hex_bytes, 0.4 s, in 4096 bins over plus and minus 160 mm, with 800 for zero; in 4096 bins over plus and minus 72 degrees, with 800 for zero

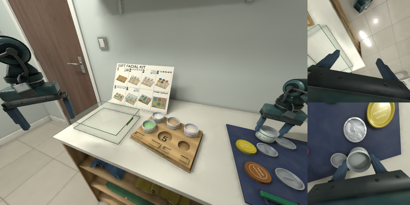R 512 348 352, 0 100 1, -86 0 50, 64. L -346 227 283, 0 100 0, -87 0 -49, 110. Base. Camera 401, 0 49 87, 100 0 0

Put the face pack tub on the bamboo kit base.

94DA425517FB800723791800800800800800800000800800800
